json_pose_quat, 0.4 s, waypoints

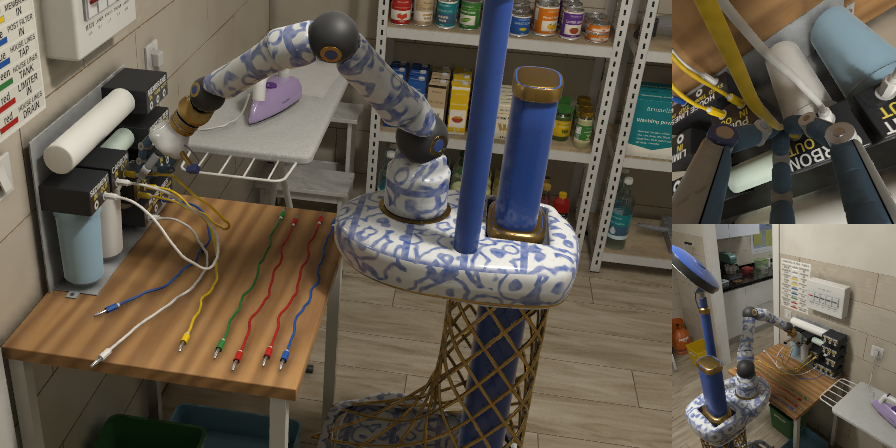R 658 86 222, 61 1 -79, 68 51 53, 1, tips 0 -11 145, 10 2 143, -5 -1 142. Base. Camera -39 1747 1075, 14 -87 -48, -98 -18 4
{"arm": {"position": [0.658, 0.086, 0.222], "rotation": [0.280, 0.468, 0.822, 0.163], "gripper": 0.001, "thumb": [0.000, -0.011, 0.145], "index": [0.010, 0.002, 0.143], "middle": [-0.005, -0.001, 0.142]}, "base": [0.000, 0.000, 0.000]}

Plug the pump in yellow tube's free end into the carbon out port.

{"arm": {"position": [0.665, 0.086, 0.221], "rotation": [0.283, 0.468, 0.821, 0.164], "gripper": 0.012, "thumb": [0.000, 0.009, 0.133], "index": [-0.015, -0.009, 0.126], "middle": [0.015, -0.008, 0.127]}}
